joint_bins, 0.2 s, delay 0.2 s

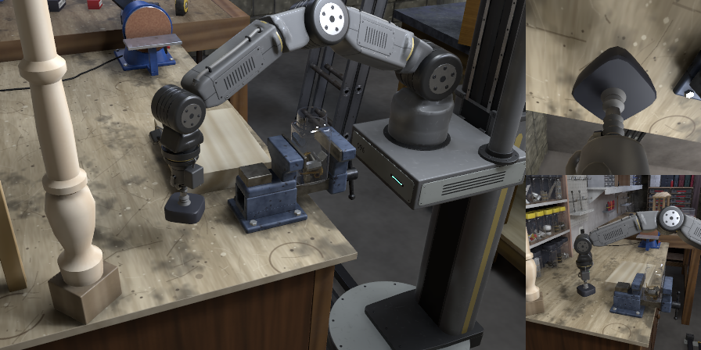R joints 1 59 27 56 -24 70 -98, 681 124 91, 1 0 -100, -86 -50 0, 0. Torso joints 526. Camera 889 1023 722, -32 -79 -53, -93 37 2

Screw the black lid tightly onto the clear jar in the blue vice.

138 102 137 157 132 128 114 0 128
